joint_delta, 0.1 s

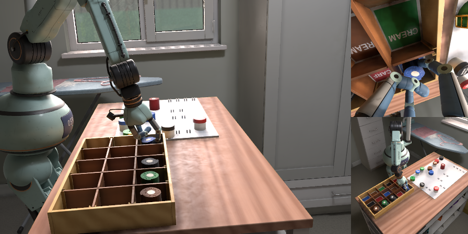R joints 40 43 108 39 30 -120, 404 -264 55, 18 18 -97, 68 69 26, 42, tips 0 28 103, 26 15 147, -25 14 147. Torso joints 314. Base. Camera 441 -1333 475, 6 95 -30, 100 -8 -4

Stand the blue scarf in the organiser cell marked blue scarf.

R500500500500500500504t500500499i503502499m497502499 B500500500
